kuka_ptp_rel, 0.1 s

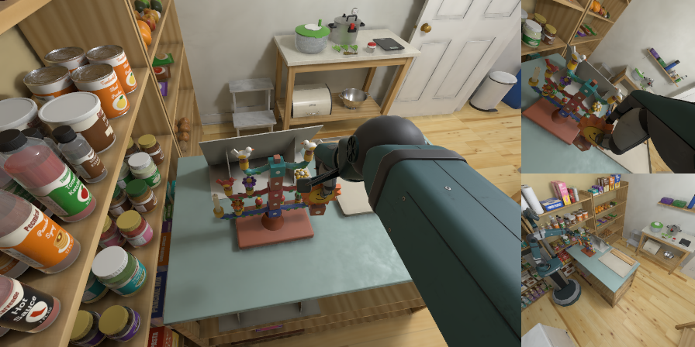R joints -85 8 95 39 -5, 96 552 383, 6 0 -100, 1 100 0, 5, tips 16 32 124, 16 58 125, 7 45 63. Torso joints 687. Base. Head 86 49. Camera -54 251 776, 5 66 -75, 100 -7 0

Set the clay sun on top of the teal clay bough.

PTP_REL {A1 -1.09, A2 2.97, A3 -5.50, A4 2.68, A5 0.12}
GRIP(0.0)
